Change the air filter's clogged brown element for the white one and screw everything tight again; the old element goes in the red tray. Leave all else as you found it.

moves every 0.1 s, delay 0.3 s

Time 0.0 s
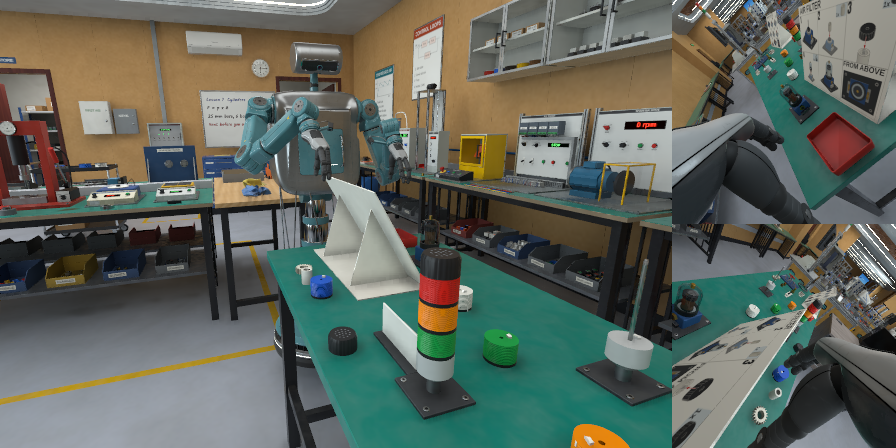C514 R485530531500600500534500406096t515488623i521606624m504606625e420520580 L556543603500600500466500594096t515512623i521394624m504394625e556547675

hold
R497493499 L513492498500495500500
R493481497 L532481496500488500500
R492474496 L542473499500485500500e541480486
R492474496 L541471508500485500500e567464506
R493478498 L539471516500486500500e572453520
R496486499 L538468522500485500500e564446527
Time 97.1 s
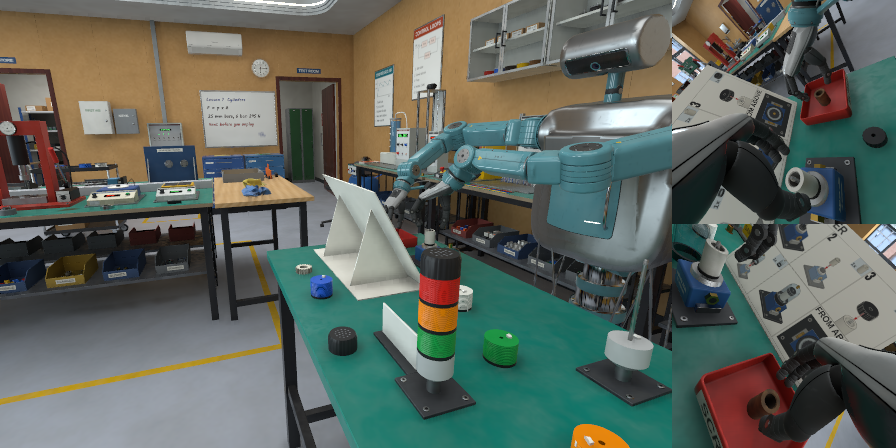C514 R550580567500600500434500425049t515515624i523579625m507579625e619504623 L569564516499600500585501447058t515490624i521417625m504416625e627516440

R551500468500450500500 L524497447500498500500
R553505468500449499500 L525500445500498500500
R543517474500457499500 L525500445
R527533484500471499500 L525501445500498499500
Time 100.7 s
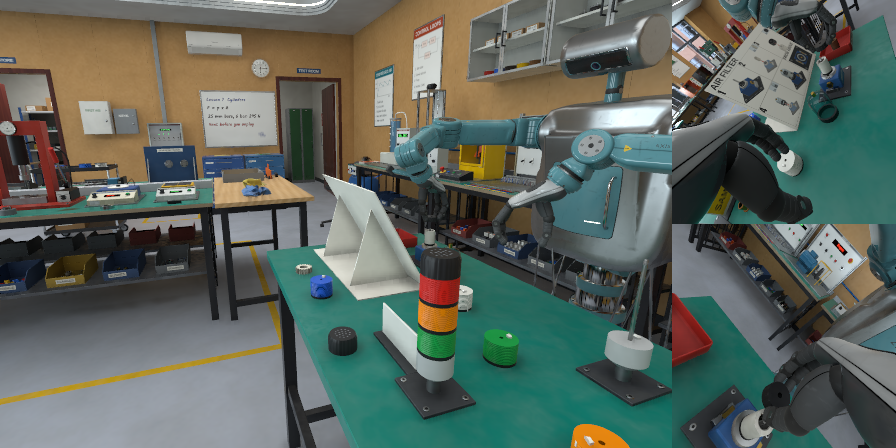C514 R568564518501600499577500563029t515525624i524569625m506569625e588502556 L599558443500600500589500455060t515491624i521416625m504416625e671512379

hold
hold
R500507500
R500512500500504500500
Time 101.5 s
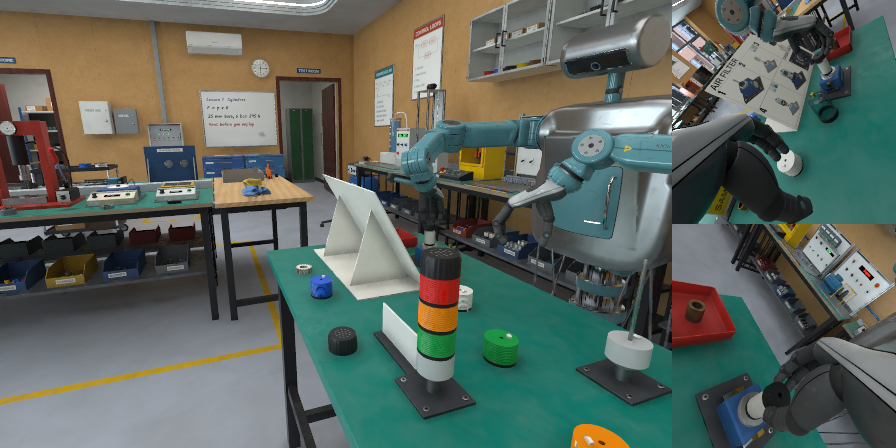C514 R567568516500600500580500561029t515525624i524569625m506569625e589504553 L599558443500600500589500455060t515491624i521416625m504416625e671513379

R500501500500563500500e500503550
R500501500499563500500
R500501500499563500500e508497560
R499501500499563499500
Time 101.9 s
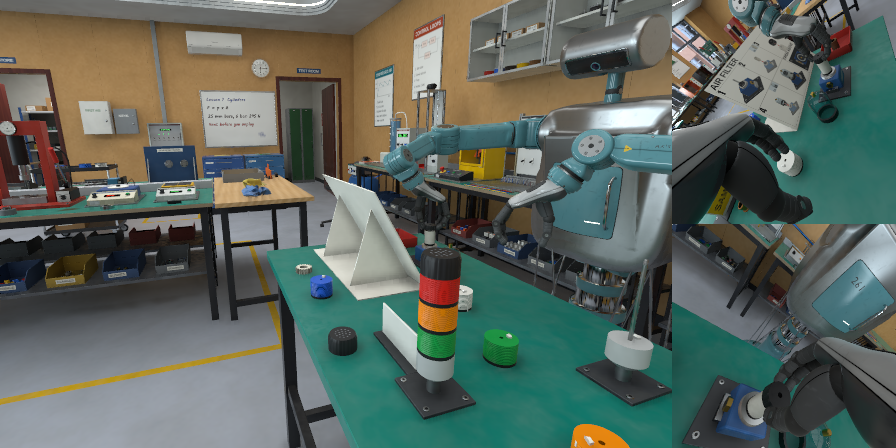C514 R567568516499600501598501479029t515525624i524569625m506569625e588506568 L599558443500600500589500455060t515491624i521416625m504416625e671513379

R499501500499562499500e517490555
R500501500499559500500
R500501499498550500500
R499501499498540500500e510481519
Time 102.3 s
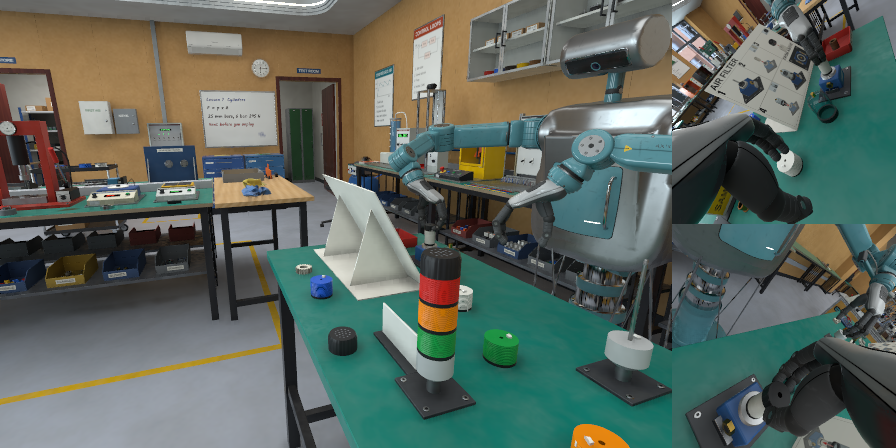C514 R567568517500600501545501411029t515525624i524569625m506569625e594504592 L600558443500600500589500455060t515491624i521416625m504416625e671513379

R499501499499534500500
R500501500500532500500
R500501500500531500500e503490503
R500501499499530500500e502505504
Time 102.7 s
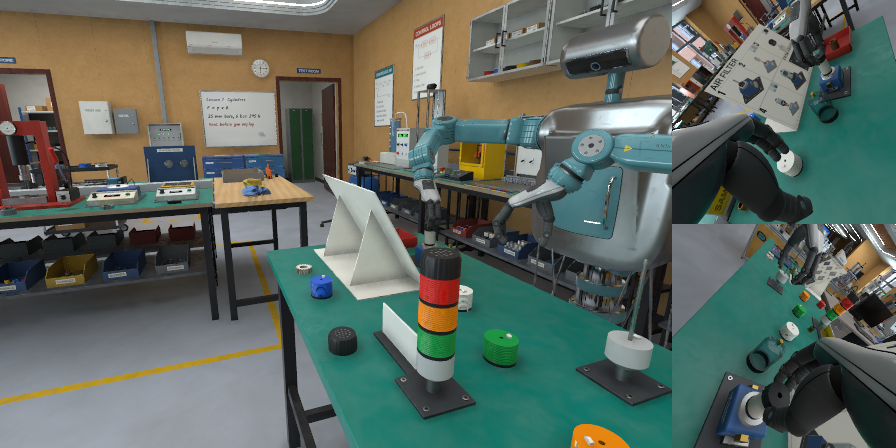C514 R567568516500600501484501401029t515525624i524569625m506568625e599496601 L600558443500600500589500455060t515491624i521416625m504416625e671513379

R500501499499530500500e501518505
R499501500500531500500
R499501500500538500500
R499501500500547500500
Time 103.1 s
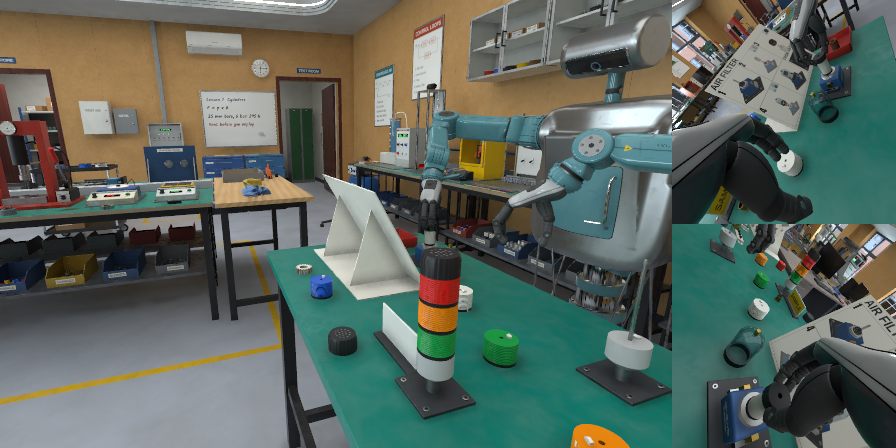C514 R568568516500600500444500417029t514524624i524569625m506569625e600496603 L600558443500600500589500455060t515491624i521416625m504416625e671513379

R499501500500554501500
R499500499500558501500t502515496i499494499
R499500499500561501500e482509447
R499500500500563500500
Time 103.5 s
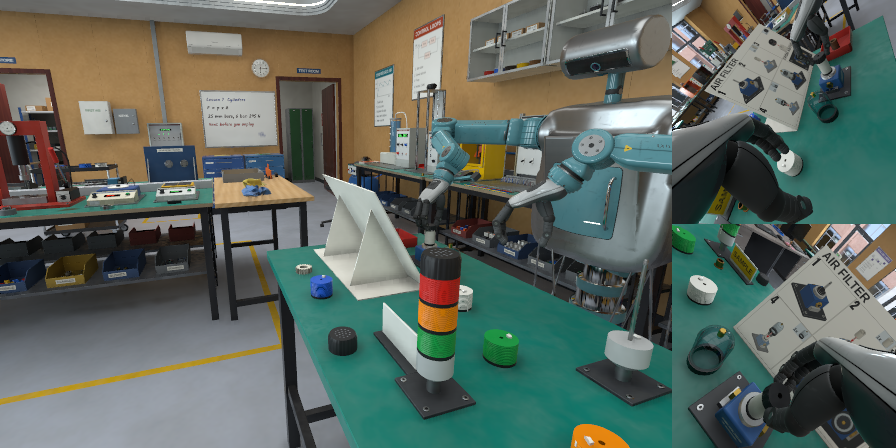C514 R568568516501600500406501467029t514524624i524569625m506568625e596501596 L600558443500600500589500455060t515491624i521416625m504416625e671513379

R499500500501563500500e490500443
R500501500502562500500t504515497i499495499e494482442
R500500500502562500500e499469444
R500500500501563500500e503473450
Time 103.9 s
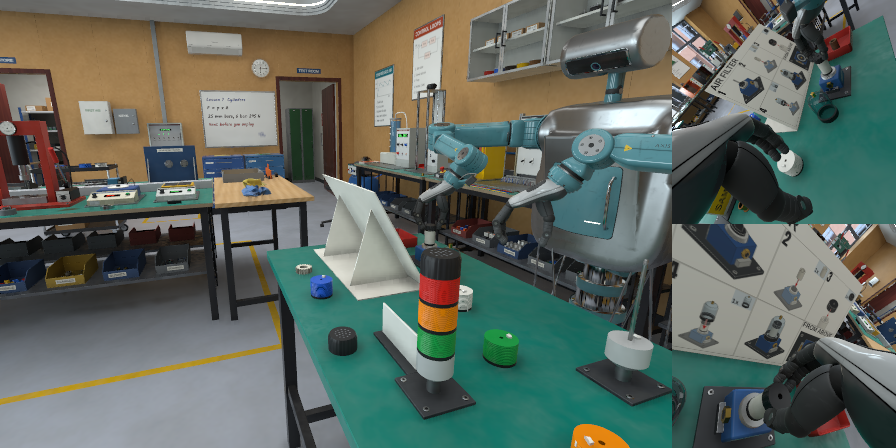C514 R567568516500600498415501552029t513524624i524568625m506568625e589504575 L600558443500600500589500455060t515491624i521416625m504416625e671512379

R499498500501549500500e504482465
R499495500501525500500
R499495500
R500495500
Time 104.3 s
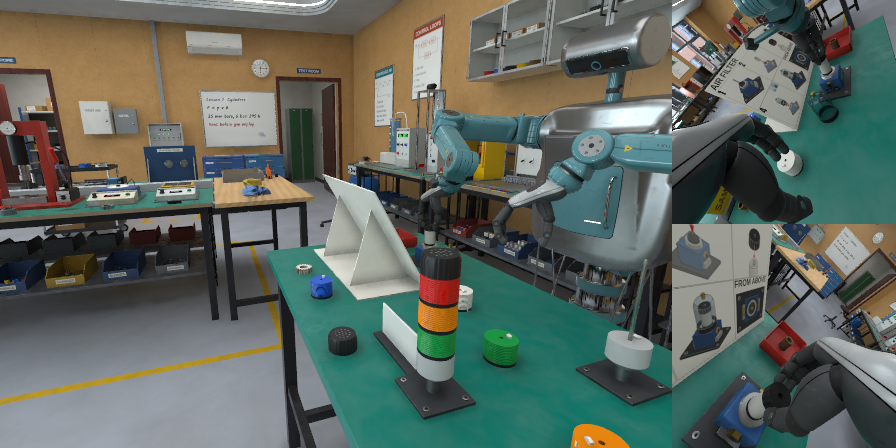C514 R567568516500600500481500598029t514525624i523569625m506569625e589494556 L600558443500600500589500455060t515491624i521416625m504416625e671513379

hold
hold
R499497500t502511498i499495499m500495499
R499498500t501504500i500498500m500498500
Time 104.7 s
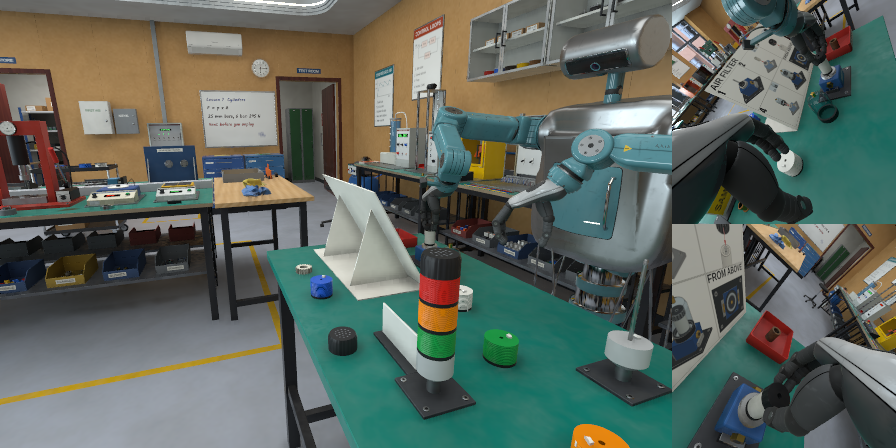C514 R568568516500600500487500599029t515525624i523569625m506569625e589494554 L599558443500600500589500455060t515491624i521416625m504416625e671513379

R499500500t500499500i500501500m500501500
R499501500500496499500t500499500i500501500
R500501500500476499500t501498500i500502500m500502500e500492509
R500501500500453500500t501498500i500503500m500503500
R501501501500441500500t501494500i500506500m500506500e501481529
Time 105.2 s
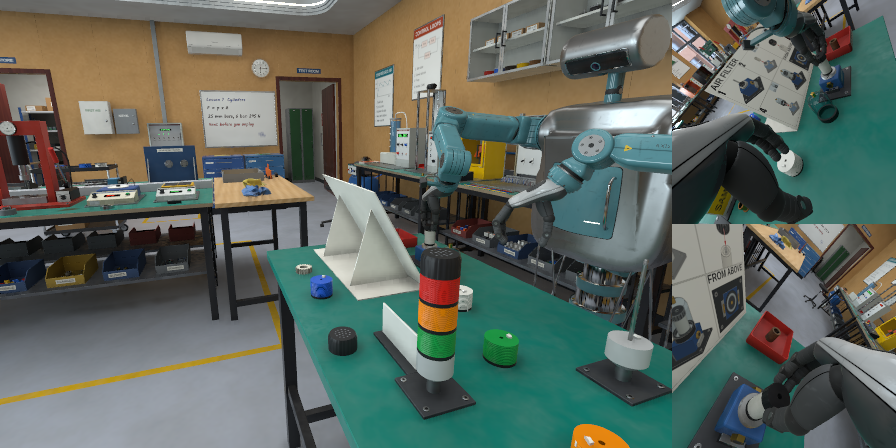C514 R567568516499600500486500599032t514523625i523570625m506570626e589494554 L599558443500600500589500455060t515491624i521416625m504416625e671513379

R501501501500438499500t500493500i500507500m500507500
R500500500500438499500e504486543
R501500500499439499500e506497554
R501500500499439500500e509510562
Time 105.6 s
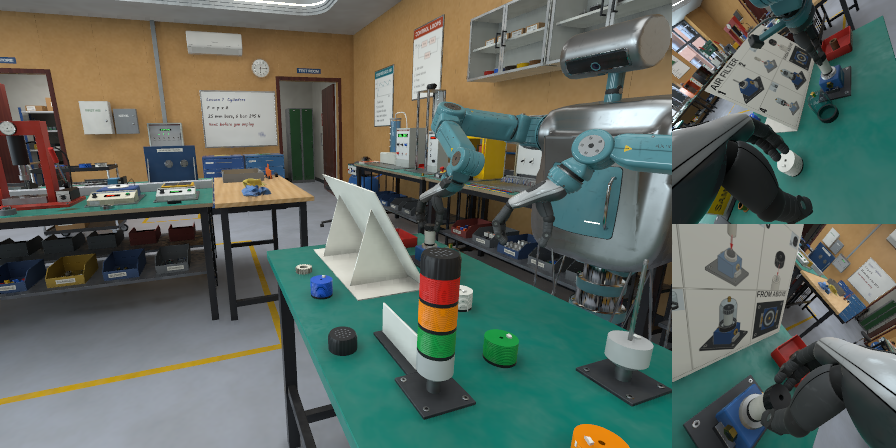C514 R567568516500600500428500569040t515519625i523574625m506575626e590487565 L599558443500600500589500455060t515491624i521416625m504416625e671512379

R500500500499439500500
R499501501500443500500
R499500500500446500500
R500500500499456499500
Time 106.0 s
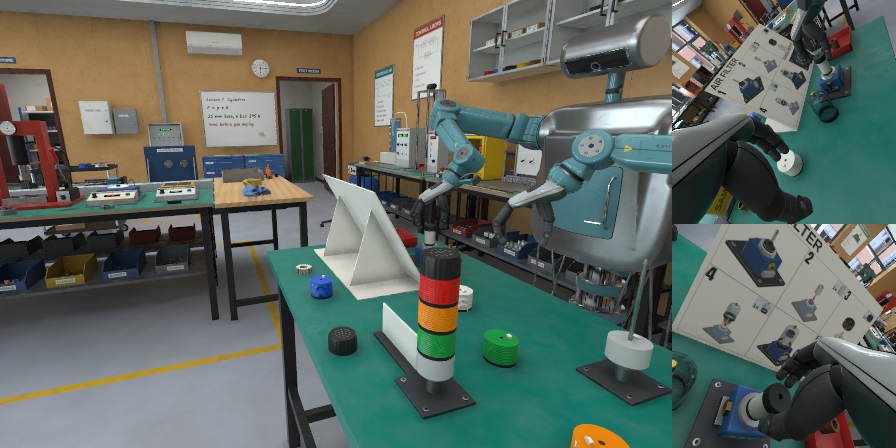C514 R568569516500600500401500487048t515515625i523578625m506578626e594488588 L599558443500600500589500455060t515491624i521416625m504416625e671513379

R499499500498469499500
R498500500499477500500
R499500500500479500500e501482492
R499500501500479500500e500484490
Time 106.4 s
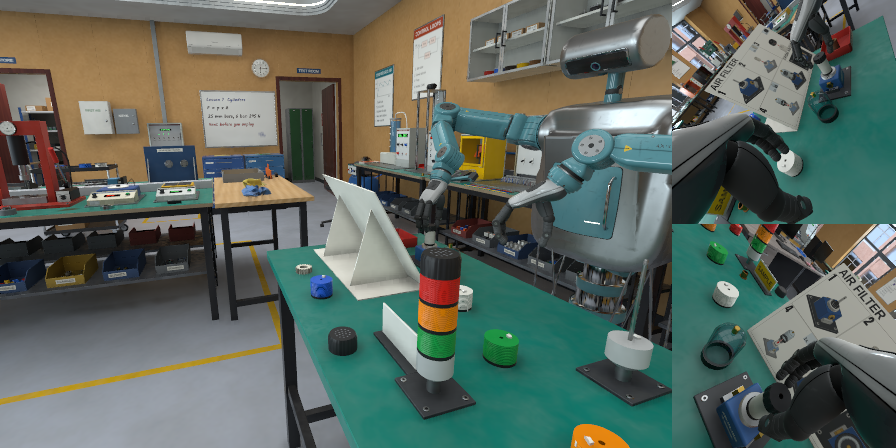C514 R568569516500600501433501425048t515515625i523578625m506578626e599486597 L599558443500600500589500455060t515491624i521416625m504416625e671513379

R498500500500479500500e499503500
R499501500500476500500e498528511 Le500500500
R500501500500473500500e498540514
R500500501500471500500
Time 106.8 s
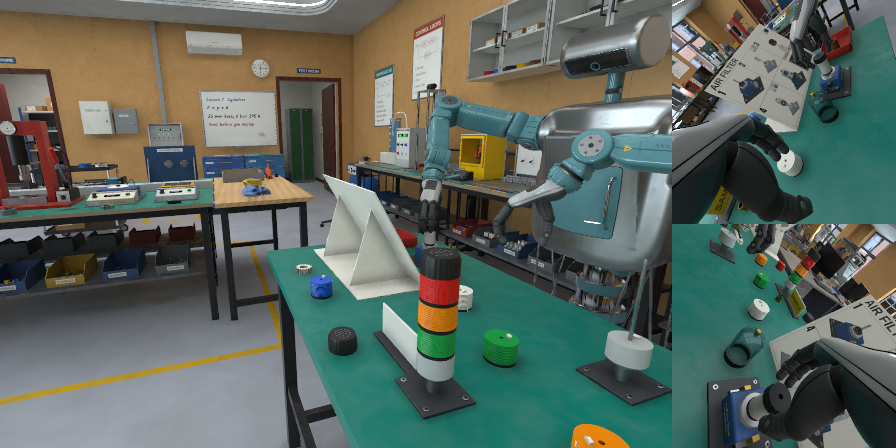C514 R567569516500600500459500409048t515515625i523578625m506578626e599483595 L599558443500600500589500455060t515491624i521416625m504416625e671512379

R500499501500470500500
R500500500500462500500
R500501500500451500500e486519471
R500501499500443500500
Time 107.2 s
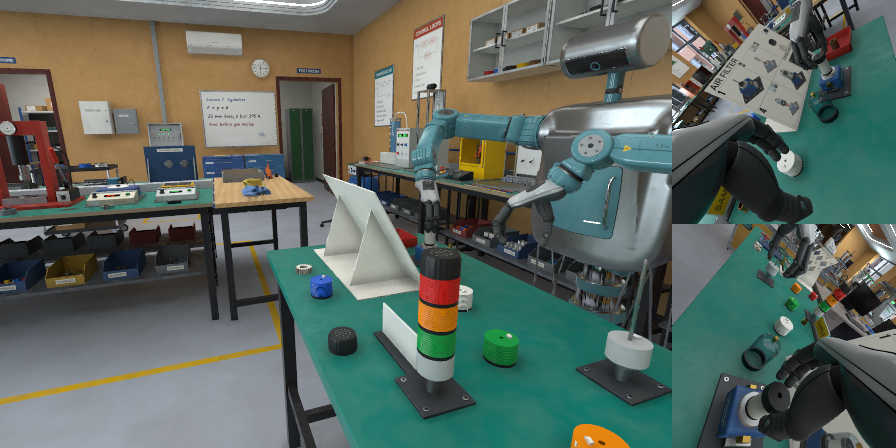C514 R567569516500600500497500400048t515515625i523578625m506578626e598496598 L599558443500600500589500455060t515491624i521416625m504416625e671512379

R500500499500439500500e484511447
R500500499500438500500
R500500499500438500500e492503439
R500501500501438501500
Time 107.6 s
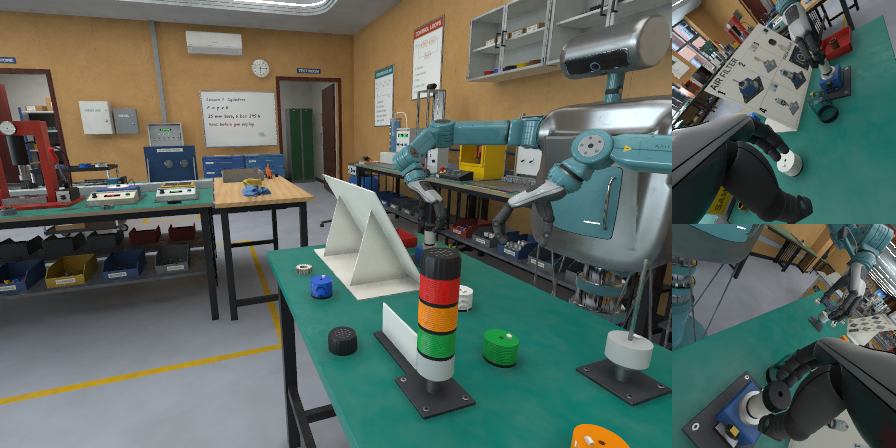C514 R567569516500600500563500423048t515515625i523578625m506578626e591503583 L599558443500600500589500455060t515491624i521416625m504416625e671513379

R499500500501438502500
R500500500501437502500t500508500i500494500m501494500e503494458
R499500500502437502500t500513500i500489500m501488500
R499500501502451502500i500488500m500488500
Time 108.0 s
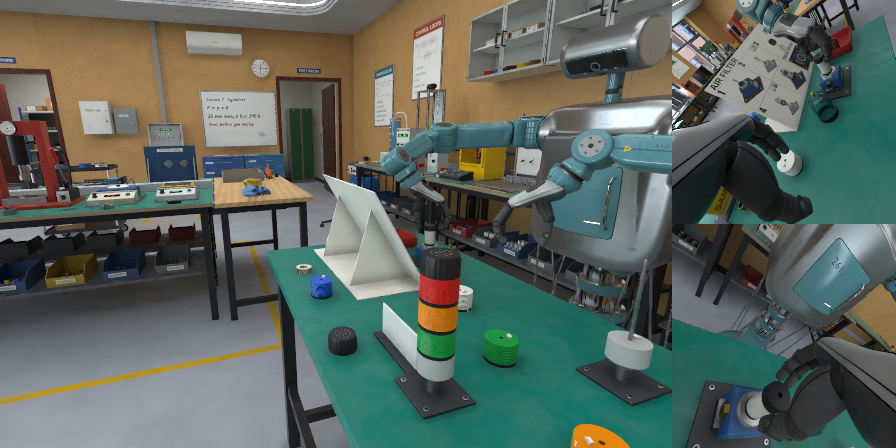C514 R567569516501600498600499501048t515515625i523578625m506578626e588505561 L599558443500600500589500455060t515491624i521416625m504416625e671513379

R499500501502475501500t501505499i500498500m500498499
R498500501t501509498i500497499m500499499
Rt501515496i499495498m500497498
R499500500500500501500m500494498
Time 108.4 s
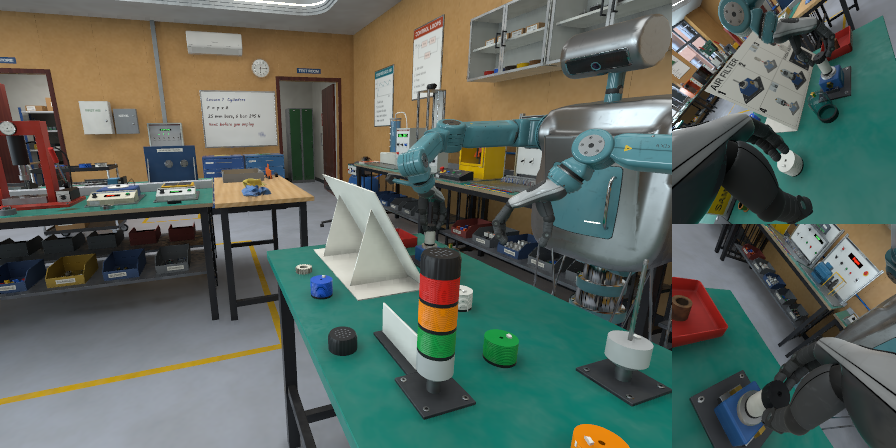C514 R568569516501600499572500569030t515523625i524570626m506568626e589503552 L599558443500600500589500455060t515491624i521416625m504416625e671513379

Rt501515497i499493499m500493498
hold
R500500501500504500500i500492498
R500500501500525500500t501510498i500495499m500495499e499501506
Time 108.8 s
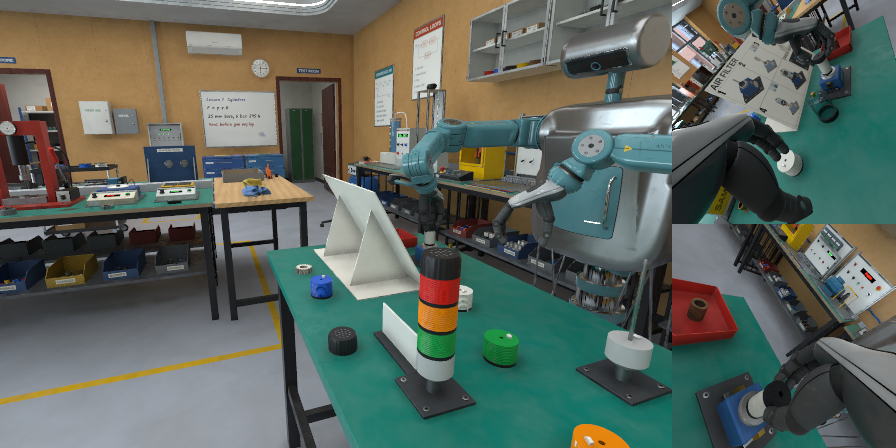C514 R567569516500600500570500571029t515526624i523570625m507570625e589503552 L599558443500600500589500455060t515491624i521416625m504416625e671513379

R500500501500548500500
R500500501500559500500t502511497
R500501501500562500500t503512497i499494499m499494498e497503539
R500501500500562500500t503514497
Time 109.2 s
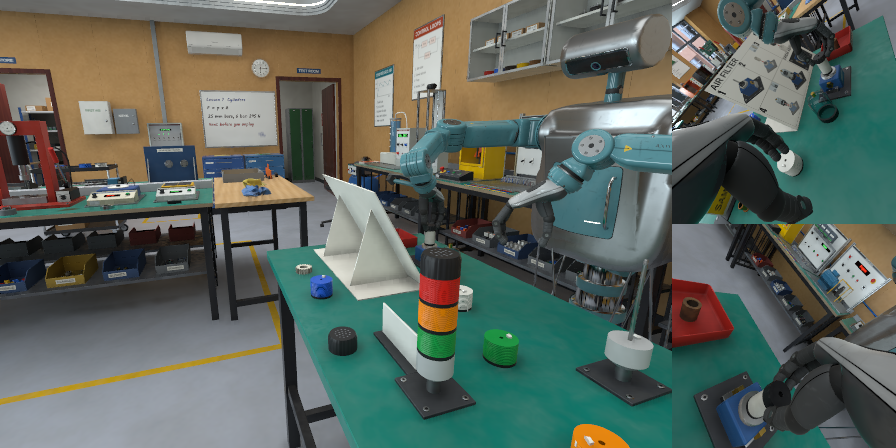C514 R567569516500600500585500553029t514525625i524569625m507569625e588504555 L599558443500600500589500455060t515491624i521416625m504416625e671513379

R500500500500562500500t503515496i499493498m499493498
R500500500499563500500e508496562
R500500500499563500500m500494498
R500500500499561500500e516487554 L500500500
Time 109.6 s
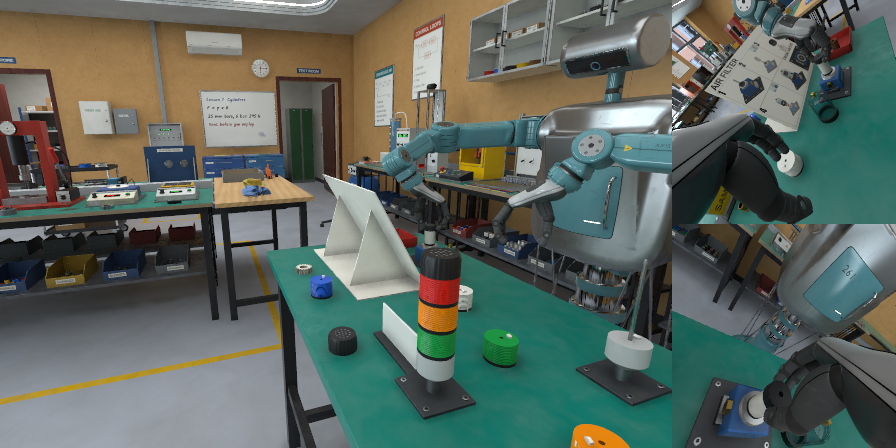C514 R567569516499600501595501468029t514525624i524569625m506569625e589505573 L599558443500600500589500455060t515491624i521416625m504416625e671512379

R500500500499559500500
R500500499499548500500
R500500499498536500500e509482516
R500500499499530500500
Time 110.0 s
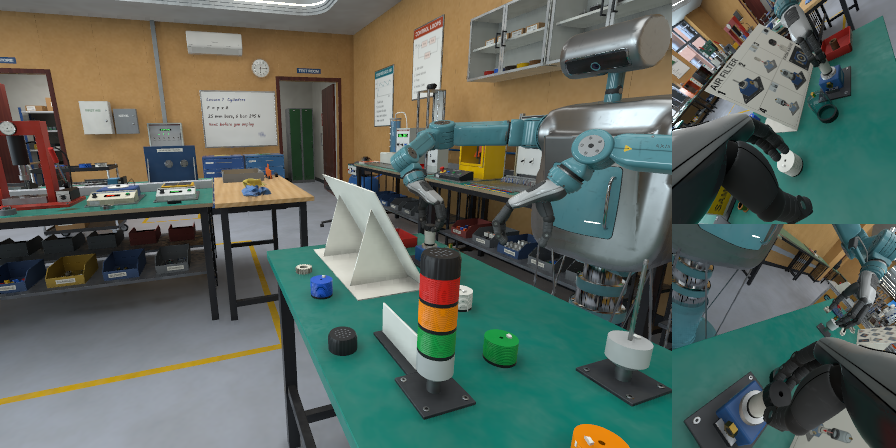C514 R567569517500600501535502406028t515526624i524570625m506569625e596500595 L599558443500600500589500455060t515491624i521416625m504416625e671513379

R500500499500528500500
R500500499500528500500e503484500
R501500499499527500500e503499505
R501500499499527500500e502512507
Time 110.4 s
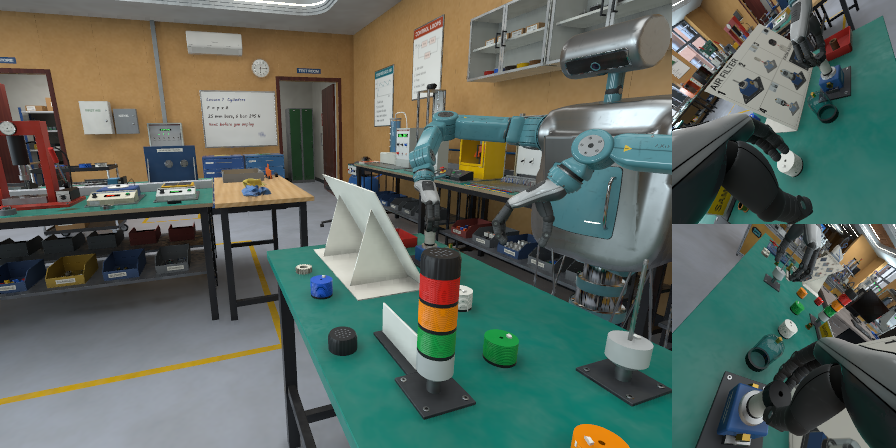C514 R567569517500600501482501402029t515525624i524569625m506569625e599491599 L599558443500600500589500455060t515491624i521416625m504416625e671513379

R500500499500528500500e500521505
R499500499500530500500e499525503
R499500499500540500500
R499500499500551500500
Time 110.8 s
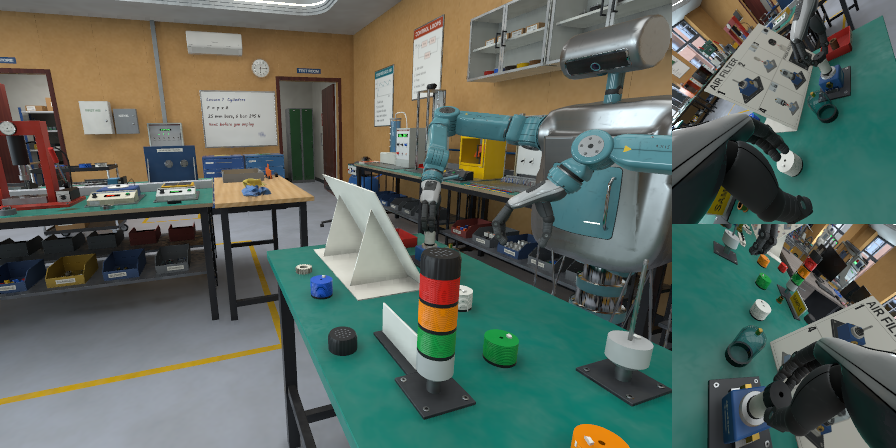C514 R568569517500600500446500416029t514525624i524569625m506569625e600494601 L599558443500600500589500455060t515491624i521416625m504416625e671513379

R499500499500558501500
R499500499500561501500t504515497
R498500499501562500500e482510445
R498500499501563500500
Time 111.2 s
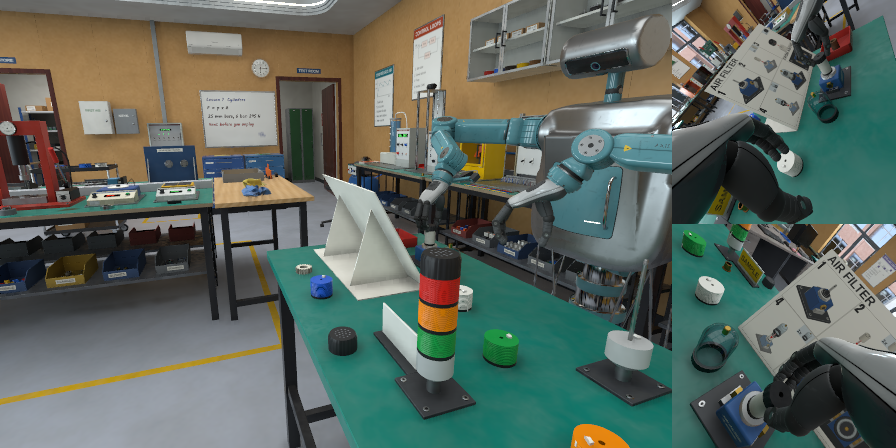C514 R568569517501600500407501462029t514525624i524569625m506569625e595501595 L599558443500600500589500455060t515491624i521416625m504416625e671513379

R499500499501563500500e491502443
R500501500501563500500t505514497i499496499m500497499e496484444
R499500500502563500500t502506499i499498500m500498500e499482449
R499500500502560500500t500499500i500501500m501500500
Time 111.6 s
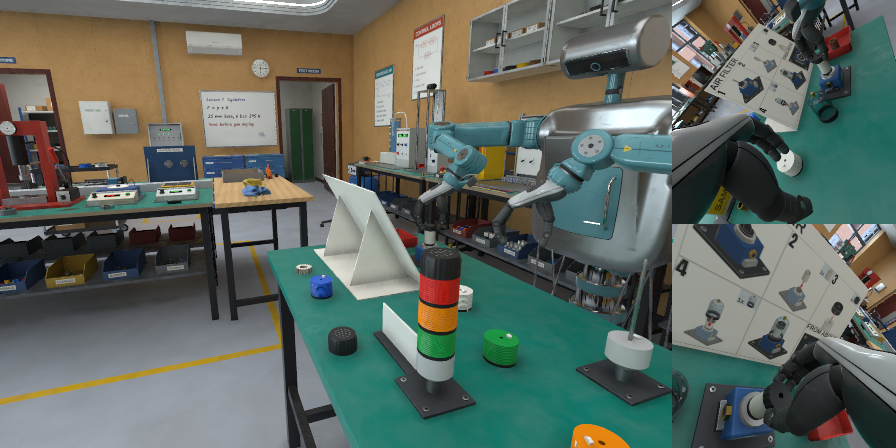C514 R567569516501600499412501548029t513524624i524568625m506568625e589504573 L600558443500600500589500455060t515491624i521416625m504416625e671513379

R499500500501523500500t500498500m500501500
R500500500501475499500t501498500i500502500m500501500e500491510
R501500500501446499500t501498500i500503500m500502500
R501500500501439500500t500495500i500505500m500504500e501483537
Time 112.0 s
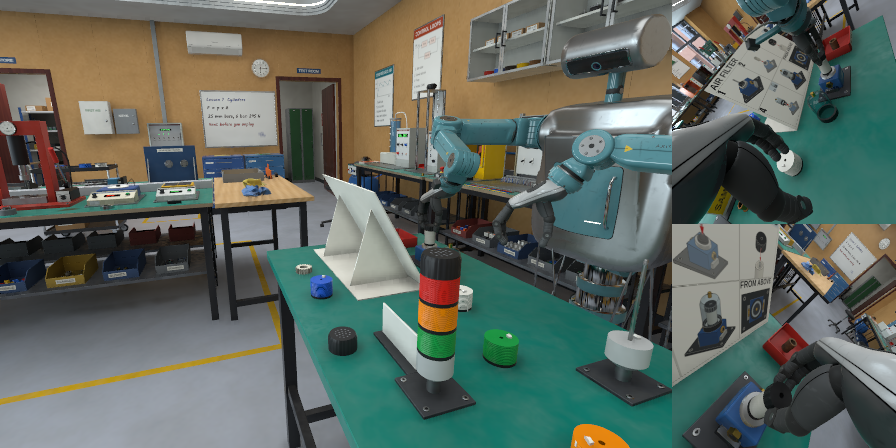C514 R567569516499600499476500597031t512523624i524569625m506570625e588501559 L599558443500600500589500455060t515491624i521416625m504416625e671513379

R501500501500438500500t501492500i500508500m500508500
R501500501500438500500t502494500i500506500m500506500e507487550
R501500501500438500500m500504500
R501500500500439499500e516494554
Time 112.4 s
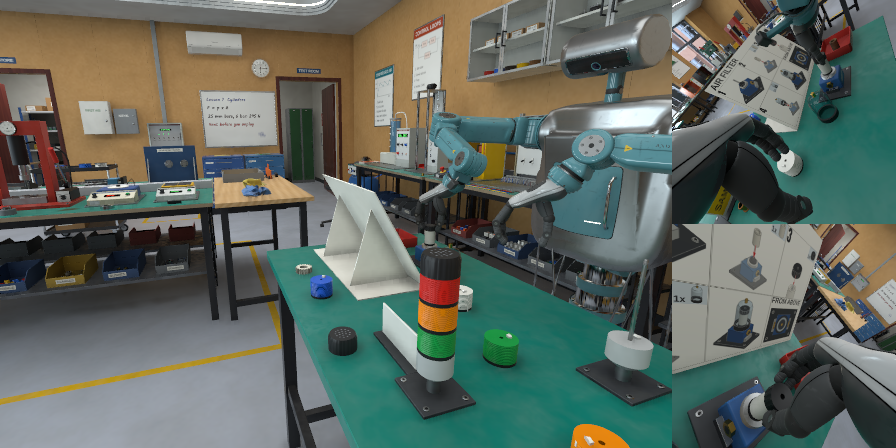C514 R567569516500600500417500556038t513520625i524573625m506573625e589495573 L599558443500600500589500455060t515491624i521416625m504416625e671513379

R500499500500442499500
R500500501500446500500e515492534
R499502501499453500500
R497500500499464499500
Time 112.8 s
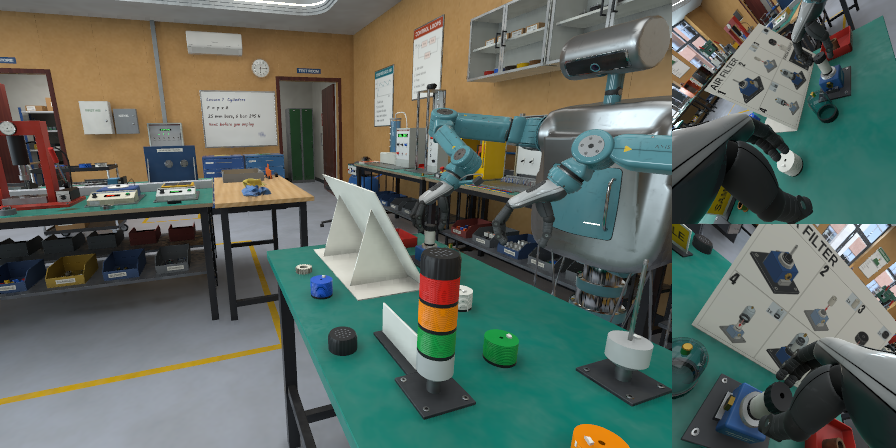C514 R568569516500600501405501470048t515515625i524578625m506578625e596492593 L599558443500600500589501455060t515491624i521416625m504416625e671512379

R498498500499473499500
R500499501500477499500e501483493
R498500500500477500500e499491493
R497500499500477500500e499509502
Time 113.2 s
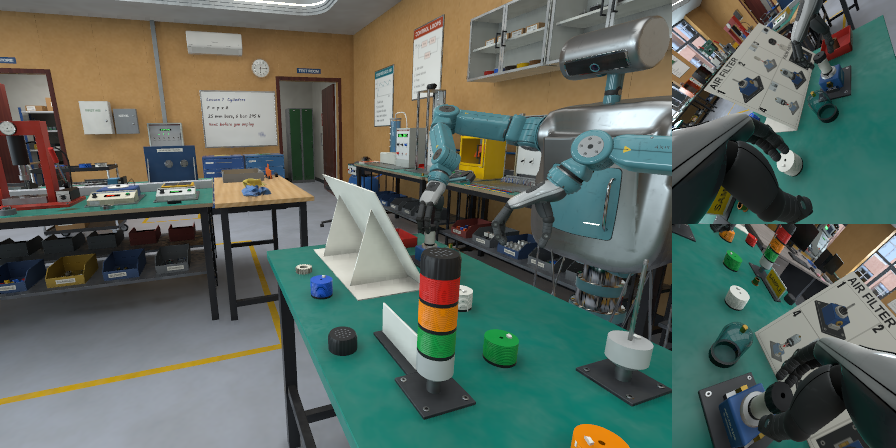C514 R568569516500600501440501420048t515515625i524578625m506578625e599487598 L599558443500600500589500455060t515491624i521416625m504416625e671513379

R499500500500474500500
R500501501500471500500
R500500500499470500500
R501500500499468500500
